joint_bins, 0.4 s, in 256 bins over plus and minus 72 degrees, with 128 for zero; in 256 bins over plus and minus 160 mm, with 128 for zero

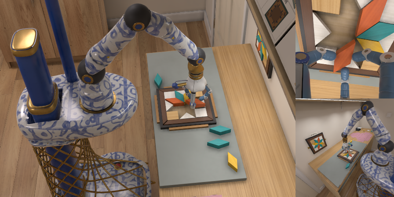R joints 15 33 19 114 -19 37 -53, 480 -5 862, -1 -2 -100, 36 93 -2, 35, tips 0 -28 133, 21 13 132, -21 13 132. Torso joints 529. Base. Camera 283 -1316 2230, 0 70 -71, 100 -6 -7

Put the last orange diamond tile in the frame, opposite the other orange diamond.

127 129 127 129 127 126 129 37 128 128 128 128 128 128 128 128 128 128 128 128 128
